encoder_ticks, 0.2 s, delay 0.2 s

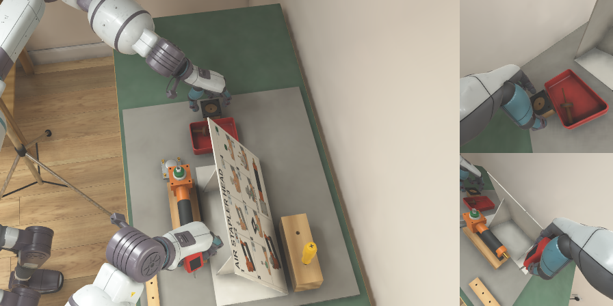R joints 134 50 -70 109 86 -79 29, 732 -127 271, 0 1 -100, 84 54 1, 35, tips 22 28 153, 30 84 155, 6 85 154. L joints -17 107 52 114 66 -61 61, 739 424 75, 1 0 -100, -98 -22 -1, 45, tips 21 -13 154, 21 -103 155, 9 -54 93. Torso joints 273. Base. Camera 816 -545 1465, -1 50 -87, 100 4 2
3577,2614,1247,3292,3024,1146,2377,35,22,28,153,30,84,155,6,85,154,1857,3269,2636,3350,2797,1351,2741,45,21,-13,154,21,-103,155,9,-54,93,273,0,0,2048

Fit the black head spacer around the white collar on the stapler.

3576,2614,1246,3292,3024,1146,2376,20,26,67,140,29,60,147,7,71,148,1850,3268,2639,3350,2792,1354,2743,42,21,-16,154,21,-101,155,9,-54,93,274,0,0,2048
